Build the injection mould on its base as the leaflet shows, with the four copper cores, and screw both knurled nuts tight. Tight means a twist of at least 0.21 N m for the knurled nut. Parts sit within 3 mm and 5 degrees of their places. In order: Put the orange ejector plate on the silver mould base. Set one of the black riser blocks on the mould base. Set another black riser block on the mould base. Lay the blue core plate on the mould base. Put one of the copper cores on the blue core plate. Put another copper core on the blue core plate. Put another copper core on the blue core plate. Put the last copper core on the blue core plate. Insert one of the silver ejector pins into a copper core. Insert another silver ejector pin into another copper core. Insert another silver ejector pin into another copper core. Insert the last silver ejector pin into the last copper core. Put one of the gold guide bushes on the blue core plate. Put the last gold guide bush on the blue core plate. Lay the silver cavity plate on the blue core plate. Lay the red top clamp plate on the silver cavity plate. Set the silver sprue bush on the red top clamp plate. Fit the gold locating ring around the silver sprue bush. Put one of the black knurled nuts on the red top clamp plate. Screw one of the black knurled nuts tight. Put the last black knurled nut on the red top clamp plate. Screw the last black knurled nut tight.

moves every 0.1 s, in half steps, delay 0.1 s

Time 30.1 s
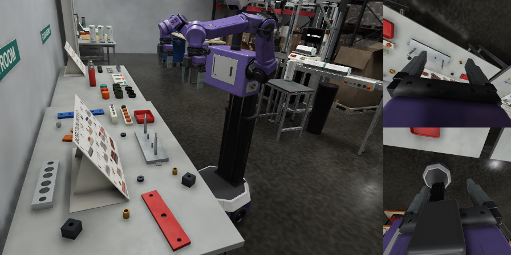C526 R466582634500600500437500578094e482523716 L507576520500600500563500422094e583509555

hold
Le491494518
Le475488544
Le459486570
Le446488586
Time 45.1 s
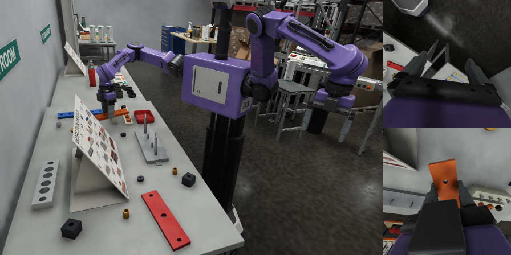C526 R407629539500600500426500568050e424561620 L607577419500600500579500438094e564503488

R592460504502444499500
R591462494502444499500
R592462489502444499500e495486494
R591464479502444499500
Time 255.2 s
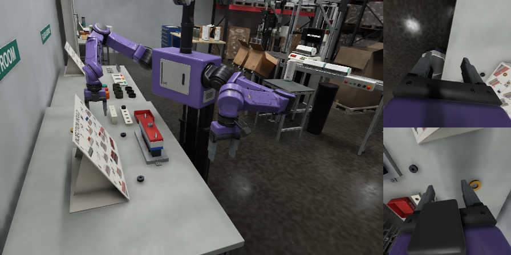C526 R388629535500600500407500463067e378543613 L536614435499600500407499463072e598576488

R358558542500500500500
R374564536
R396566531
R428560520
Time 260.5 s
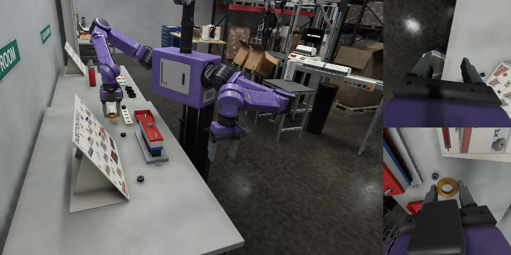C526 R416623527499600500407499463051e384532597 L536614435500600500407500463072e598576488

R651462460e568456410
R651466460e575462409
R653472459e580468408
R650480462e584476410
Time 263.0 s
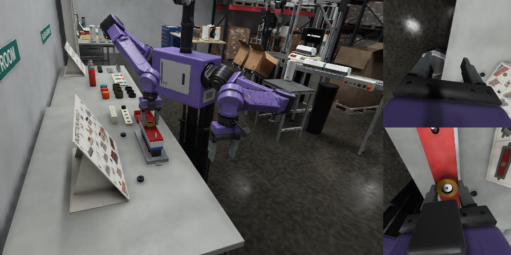C526 R461626515500600501407500463051e410526563 L536614435500600500407500463072e598576488

R500512500e501506494
Re502504496
hold
hold
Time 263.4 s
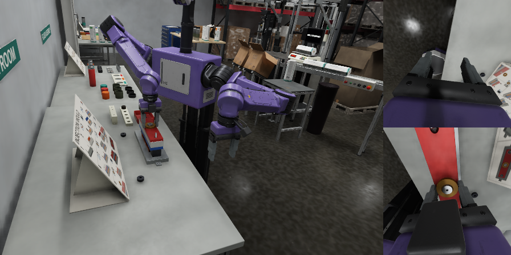C526 R461628515500600501407500463051e410527562 L536614435500600500407500463072e598576488

R500502500500500500515 L483502504500496500471
R500500500 L460508508500488500500
R498486501 L426514514500476500500
R494470505 L400522518500466500500
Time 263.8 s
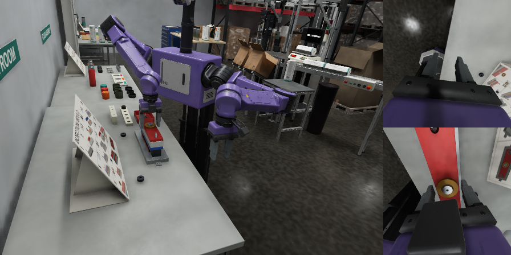C526 R462628515500600501407500463066e410527562 L531615436500600500409500459043e597573486

R476458515 L387524521500456500500
R453454528e461480556 L386526522500450500500
R426456546e440482578 L390526521498446501500
R402462560e425488601 L394526520498444501500
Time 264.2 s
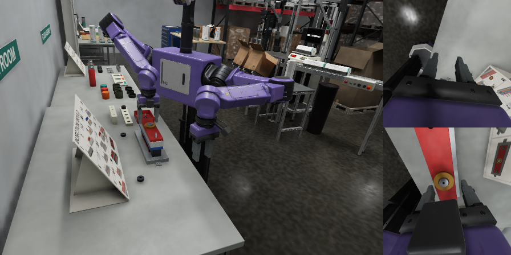C526 R456622518500600500407500463066e405523570 L515618438500600500421500438043e588557479

R384468570e419494619 L399526519498444501500
R376474576e419504632 L403526518498444501500
R370480579e425514638 L406526518500444503500
R372484580e432526644 L408526517500444503500
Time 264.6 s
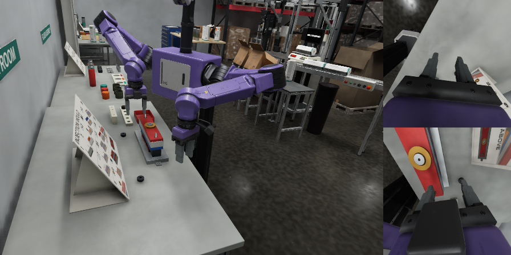C526 R438617529500600500407500463066e393523588 L500622441501600500443500418043e575547473

R369488580501500502500e441536648 L408528517500444503500
R370490582e450548650 L408528517500446500500
R369492580e459560651 L406532518500444500500
R370494582e470572649 L402536519500444500500
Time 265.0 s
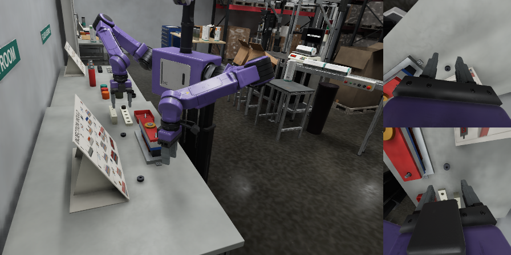C526 R418615541500600500407500463066e384530612 L486627444501600500468500405043e560542469

R369494580e481584646 L399542519498444501500
R370496582e488600640 L394548520500446503500
R372496580e493628630 L399558519500450503500
R372498580e500650617 L408566517500456503500
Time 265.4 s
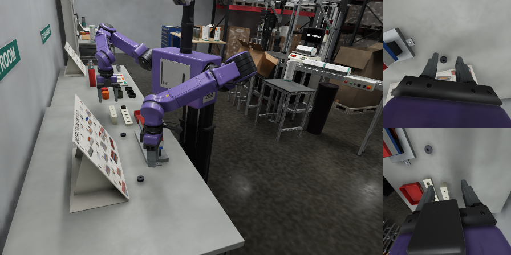C526 R401614551501600499407500463066e381540629 L473632446501600500493500400043e547540467

R369500580 L432564512498468501500
R367502581 L458556509498480501500
R367502581 L480542504
R369502583e530598548 L493530501501494502500
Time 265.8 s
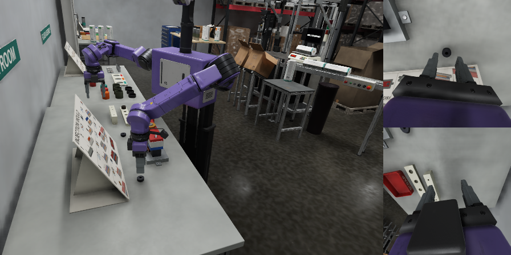C526 R379613564501600499407500463066e383567648 L462642448501600500511499401043e532544467

R369500583 L498520501
R367502584 L500514500
R367502584
R370502582 L500506500
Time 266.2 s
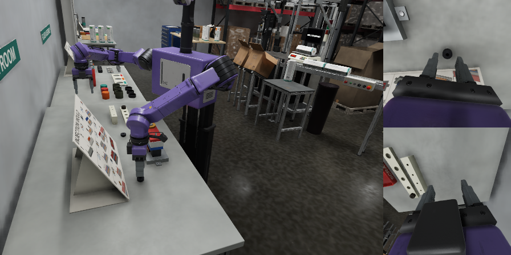C526 R359613576500600499407500463066e387578653 L462645448500600500512500401043e531546466

R384502573
R399500563 L502502499
R421500549
R443500537
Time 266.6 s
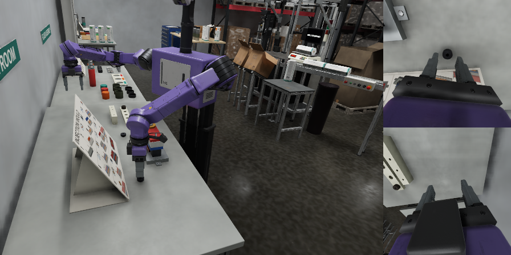C526 R343614586501600500407500463066e388579654 L462646448500600500512500401043e531546466

R459500526
R471500519
R481500511
R489500506
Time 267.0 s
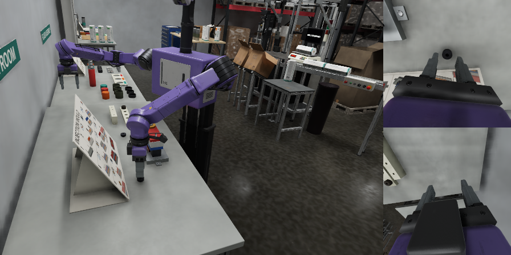C526 R338614589500600500407500463066e388579653 L462646448500600500512500401043e531546466

hold
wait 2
L497514500
L497528500498500501500
L497540500e491522495
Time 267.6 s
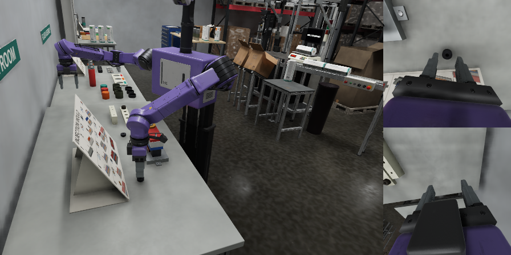C526 R337614590500600500407500463066e388579653 L462646448500600500512500401043e530547466

L499542498e492526494
L500534500
L500526500
L500518500
